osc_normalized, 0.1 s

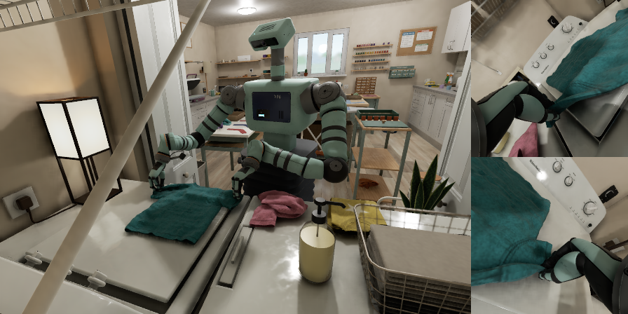R 513 -297 25, -1 0 -100, 100 4 -1, 0, tips 11 30 106, 18 40 105, 5 42 105. L 418 32 40, 34 2 -94, -94 -2 -34, 0, tips 13 -33 106, 19 -42 105, 3 -40 106. Base. Camera 1013 470 470, -76 -55 -35, -57 82 -6

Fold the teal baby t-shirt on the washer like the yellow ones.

[0.005, 0.001, -0.005, 0.000, 0.000, 0.000, 1.00, 0.000, 0.000, 0.000, 0.000, 0.000, 0.000, 0.000, 0.000, 0.000, 0.000, 0.000, 0.000, 0.000, 0.000, 0.000, 1.00, 0.000, 0.000, 0.000, 0.000, 0.000, 0.000, 0.000, 0.000, 0.000, 0.000, 0.000, 0.000]
